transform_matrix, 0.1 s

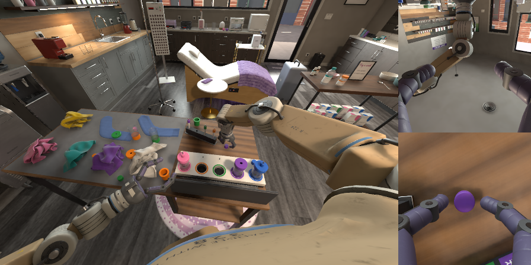R 504 -377 870, 16 -27 -95, -85 -53 0, 36, tips 0 -27 146, 0 26 146. L 350 4 1080, 36 -93 0, 93 36 0, 69, tips 0 43 146, 0 -42 147. Base. Head -22 46. Camera 80 -10 1513, 65 -27 -71, -38 -93 1
right matrix: 0.502 -0.850 0.160 0.504 -0.807 -0.527 -0.266 -0.377 0.310 0.004 -0.951 0.870; gripper: 0.036; thumb: 0.000 -0.027 0.146; index: 0.000 0.026 0.146
left matrix: 0.001 0.934 0.356 0.350 0.003 0.356 -0.934 0.004 -1.000 0.002 -0.002 1.080; gripper: 0.069; thumb: 0.000 0.043 0.146; index: 0.000 -0.042 0.147
base: 0.000 0.000 0.000
head: -0.385 0.801

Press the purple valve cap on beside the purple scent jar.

right matrix: 0.501 -0.850 0.163 0.504 -0.807 -0.527 -0.266 -0.376 0.312 0.002 -0.950 0.857; gripper: 0.025; thumb: 0.000 -0.021 0.146; index: 0.000 0.021 0.146
left matrix: 0.002 0.935 0.356 0.350 0.002 0.356 -0.935 0.004 -1.000 0.002 -0.001 1.081; index: 0.000 -0.043 0.146
